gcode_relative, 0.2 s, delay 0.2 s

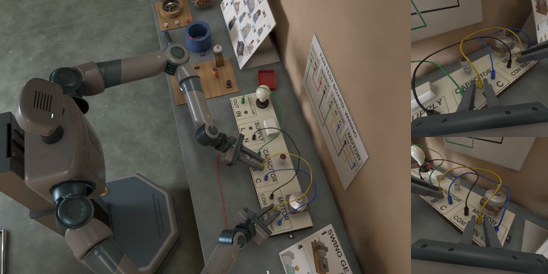R 707 -272 62, 71 41 -57, 50 -86 1, 24. L 709 -81 62, 71 -41 -57, -50 -87 0, 24. Base. Camera 483 -669 1555, 2 45 -89, 98 -21 -8

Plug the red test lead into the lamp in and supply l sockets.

T1 G91 G1 X-14.5 Y-8.0 Z15.2 A-1.3 B0.6 C1.0 S23.6
T2 G91 G1 X-14.1 Y10.1 Z16.0 A2.0 B0.9 C-1.0 S23.6
